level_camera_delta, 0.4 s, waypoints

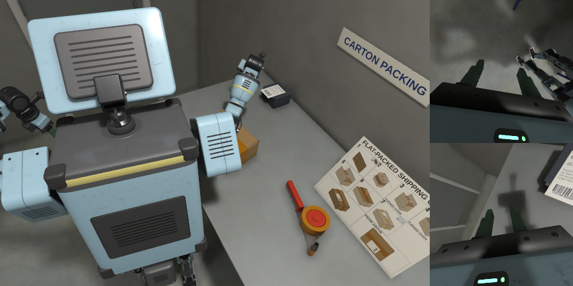R 180 880 1228, -5 73 68, 88 36 -32, 34. L -623 838 756, 10 98 18, 88 0 -47, 70. Base. Camera 1066, 2 76 65, 100 -2 0

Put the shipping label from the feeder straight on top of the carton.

R584492441471459448500 L500500500 B500500500
